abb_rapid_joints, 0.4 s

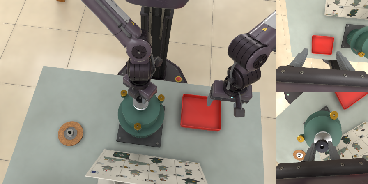R joints 124 0 -134 100 -42 27 -143, 455 3 298, 0 0 -100, 48 87 0, 33. L joints 130 51 -135 110 -71 18 -37, 459 286 348, 0 0 -100, 2 -100 0, 79. Torso joints 855. Base. Camera 842 75 1178, -42 -8 -90, -16 99 -2
T_ROB_R: MoveAbsJ [124.5,0.0,-133.9,99.6,-42.0,27.2,-143.2], vmax, fine, tool0;
T_ROB_R: g_MoveTo 32.6;
T_ROB_L: MoveAbsJ [130.4,51.5,-135.1,110.4,-70.7,17.8,-36.7], vmax, fine, tool0;
T_ROB_L: g_MoveTo 79.0;
Set_torso [855.0];
Set_base [0.0,0.0,0.0];

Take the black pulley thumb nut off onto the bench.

T_ROB_R: MoveAbsJ [124.8,15.8,-132.9,110.6,-48.9,21.0,-138.8], vmax, fine, tool0;
T_ROB_R: g_MoveTo 20.6;
T_ROB_L: MoveAbsJ [124.7,40.0,-127.0,111.1,-68.3,19.6,-23.3], vmax, fine, tool0;
